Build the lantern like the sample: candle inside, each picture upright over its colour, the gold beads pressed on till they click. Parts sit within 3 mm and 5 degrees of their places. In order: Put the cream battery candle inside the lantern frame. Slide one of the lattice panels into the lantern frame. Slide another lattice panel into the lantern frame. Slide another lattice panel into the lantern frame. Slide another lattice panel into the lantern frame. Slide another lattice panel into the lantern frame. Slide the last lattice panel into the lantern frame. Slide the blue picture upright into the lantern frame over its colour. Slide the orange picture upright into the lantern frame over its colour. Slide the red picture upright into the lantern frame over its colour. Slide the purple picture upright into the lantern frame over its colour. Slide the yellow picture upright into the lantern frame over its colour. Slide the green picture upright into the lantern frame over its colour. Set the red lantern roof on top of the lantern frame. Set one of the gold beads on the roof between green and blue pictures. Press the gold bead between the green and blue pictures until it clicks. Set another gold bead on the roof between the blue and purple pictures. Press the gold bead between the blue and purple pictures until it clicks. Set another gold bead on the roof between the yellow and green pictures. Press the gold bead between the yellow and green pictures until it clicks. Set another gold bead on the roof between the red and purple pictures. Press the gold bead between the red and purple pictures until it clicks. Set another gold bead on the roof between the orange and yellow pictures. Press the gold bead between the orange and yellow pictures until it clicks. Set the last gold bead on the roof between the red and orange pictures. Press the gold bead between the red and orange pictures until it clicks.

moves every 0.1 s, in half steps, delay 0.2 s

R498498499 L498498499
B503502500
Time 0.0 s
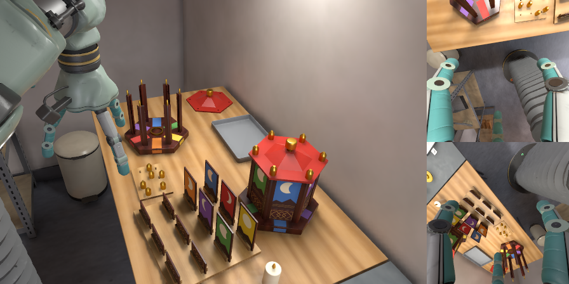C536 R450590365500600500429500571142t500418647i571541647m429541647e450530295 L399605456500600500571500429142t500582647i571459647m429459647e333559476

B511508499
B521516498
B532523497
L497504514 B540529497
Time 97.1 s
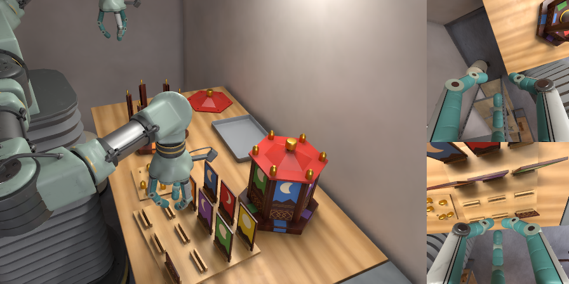C536 R481643371499600501488501401017t500484647i514508647m485508647e426587330 L410607559500600500555500417043t500530647i525485647m475485647e346561586

R503542410499480497500e467500486
R499542449500488500500e486504493
R500536477e496504499
R498526493
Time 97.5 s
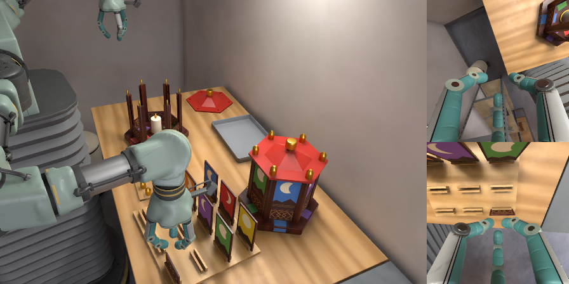C536 R482650357500600501499501400017t500484647i514508647m485508647e418587326 L410607559500600500555500417043t500530647i525485647m475485647e346561586

R498516499
hold
hold
hold
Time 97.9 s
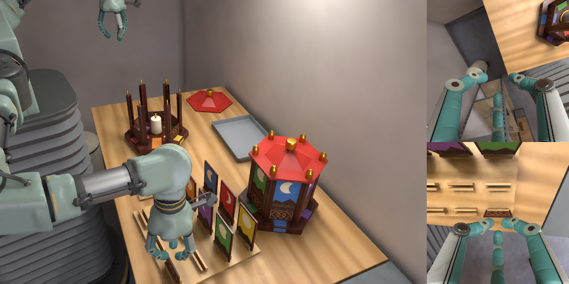C536 R482653356500600501500501400017t500484647i514508647m485508647e418588326 L410607559500600500555500417043t500530647i525485647m475485647e346560586

hold
hold
hold
R497496503
R496494505
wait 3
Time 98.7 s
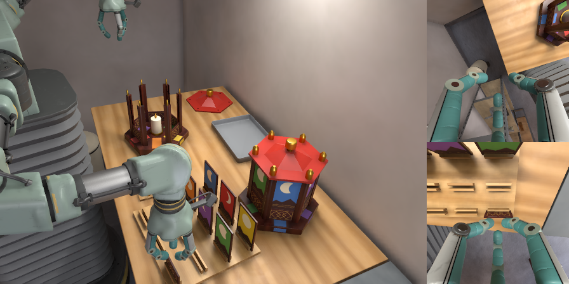C536 R482653357500600501500501400017t500484647i514508647m485508647e418588326 L410607559500600500555500417043t500530647i525485647m475485647e346560586

hold
R498506499
R498516499498500499500
R496532499
R496544499
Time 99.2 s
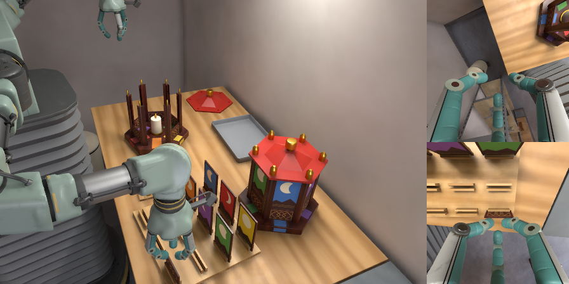C536 R482655357500600500500500400017t500484647i514508647m485508647e419588326 L410607559500600500555500417043t500530647i525485647m475485647e346560586

R496552501
R496550501t500504500i496498500m503498500
R497540501t500505500i495497500m504498500
R498530499t500505500m504498500
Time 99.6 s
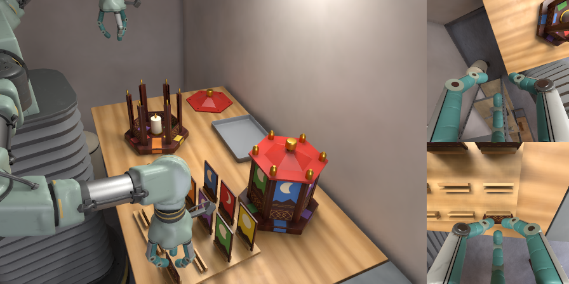C536 R482662357500600500500500400016t500484647i514508647m486508647e420588327 L410607559500600500555500417043t500530647i525485647m475485647e346560586

Rt500505500i495497500m504497500
Rt500505500i495497500m504497500
R496500501t500505500i495497500m501500500
Rt500506499i495497499m500500499
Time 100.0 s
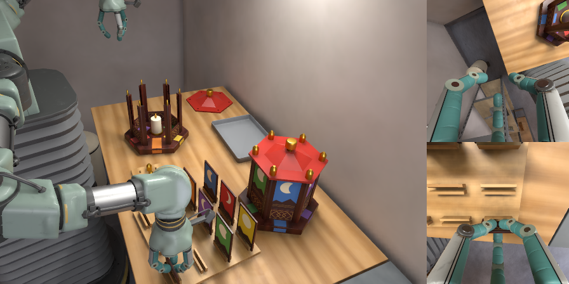C536 R482666357500600500500500400005t500490647i508504648m489506648e420589327 L410607559500600500555500417043t500530647i525485647m475485647e346560586

Rt500505497i493497496m508496496
Rt500512492i483491488m518489489
R496490499t500519487i475486479m526484481
R496478499t500518488i477488481m524486482
R496456505499498497500t500515491i481490486m521488486e497502497
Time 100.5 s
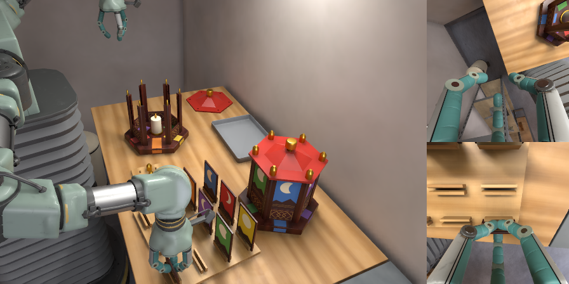C536 R482667357500600500500500400000t500493646i506502646m491506646e420589327 L410608559500600500555500417043t500530647i525485647m475485647e346560586

R495432513498496499500t500513492i482491487m519489487e494502500
R489420541498488499500e504500501
R481418580500478500500m519488487
R472426618500468500500
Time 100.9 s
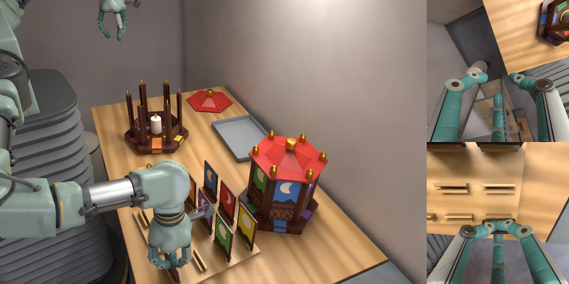C536 R481658358500600499502499400000t500493646i506502646m491506646e419589327 L410607559500600500555500417043t500530647i525485647m475485647e346560586

R467434643498462499500
R463438655498458499500t500514492
R462440658498456499500
R462440658499456502500
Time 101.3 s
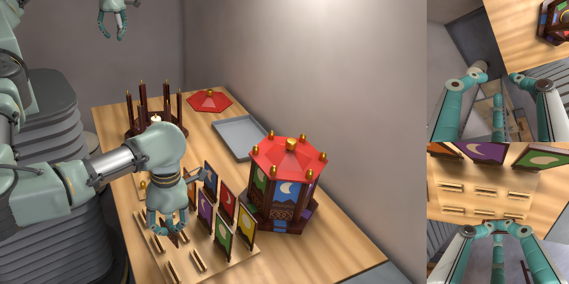C536 R477647379501600499521498402000t500493646i506502646m491506646e427587330 L410608559500600500555500417043t500530647i525485647m475485647e346560586

R462442658499456502500t500516491i480490485m521487485
R462440658499456502500t500518489i477488482m524486482
R462440658500456500500t500519488i475487480m526484480
R461440660500456500500t500514492i481490487m520488487
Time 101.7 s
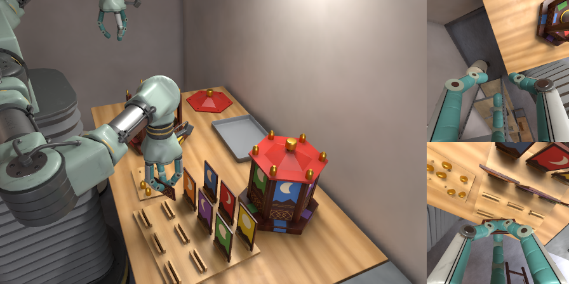C536 R471638405501600498545498411000t500493646i506502646m491506646e444587342 L410607559500600500555500417043t500530647i525485647m475485647e346560586

R461440660497456501500i482491487m519488487
R461442660497456501500e604464663
R462440658497456501500e590460669
R462440658500456500500e571454673
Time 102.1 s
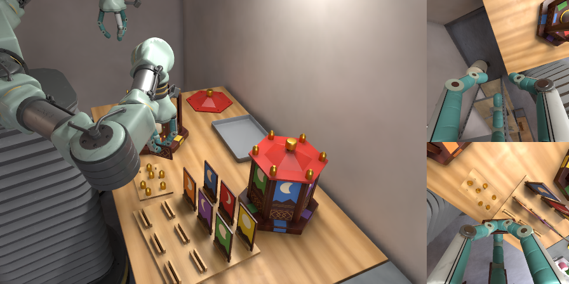C536 R466630428501600497563497422000t500493646i506502646m491506646e463585365 L410607559500600500555500417043t500530647i525485647m475485647e346560586

R462440658499456502500
R461444654499458502500
R463450642499462502500
R470464619500468500500
